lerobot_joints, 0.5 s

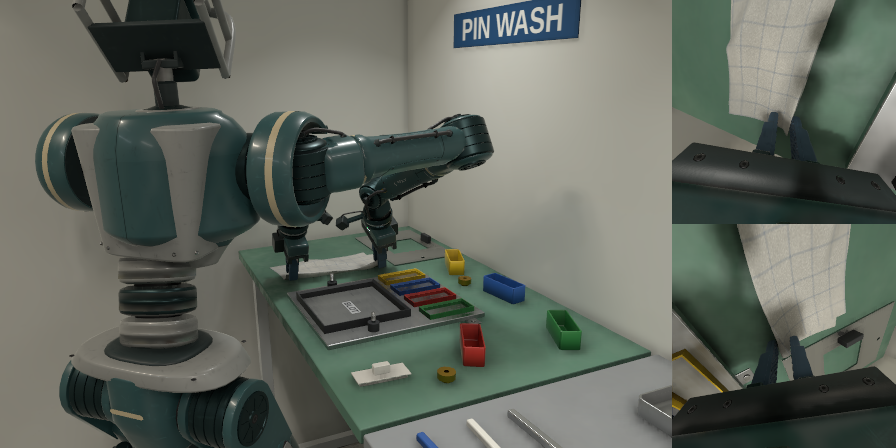R joints 97 47 -121 106 -115 48 -58, 515 -207 23, 40 10 -91, 70 60 37, 18. L joints 80 1 -102 100 63 -96 51, 377 -31 23, 30 23 -93, -72 -59 -38, 18. Torso joints 407. Base. Camera -738 -598 484, 89 36 -27, 36 -93 -4
{"right_j1.pos": 96.5, "right_j2.pos": 47.0, "right_j3.pos": -120.9, "right_j4.pos": 105.7, "right_j5.pos": -115.4, "right_j6.pos": 48.2, "right_j7.pos": -57.5, "right_grip.pos": 16, "left_j1.pos": 80.0, "left_j2.pos": 0.9, "left_j3.pos": -102.4, "left_j4.pos": 100.3, "left_j5.pos": 63.2, "left_j6.pos": -96.3, "left_j7.pos": 51.1, "left_grip.pos": 16, "t1.pos": 407.0, "forward.pos": 0.0, "left.pos": 0.0, "turn_left.pos": 0.0}

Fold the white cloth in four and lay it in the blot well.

{"right_j1.pos": 98.2, "right_j2.pos": 49.6, "right_j3.pos": -120.8, "right_j4.pos": 108.5, "right_j5.pos": -114.6, "right_j6.pos": 49.5, "right_j7.pos": -58.1, "right_grip.pos": 16, "left_j1.pos": 80.6, "left_j2.pos": -0.4, "left_j3.pos": -101.3, "left_j4.pos": 101.0, "left_j5.pos": 64.3, "left_j6.pos": -98.3, "left_j7.pos": 52.4, "left_grip.pos": 16, "t1.pos": 407.1, "forward.pos": 0.1, "left.pos": 0.1, "turn_left.pos": 0.0}
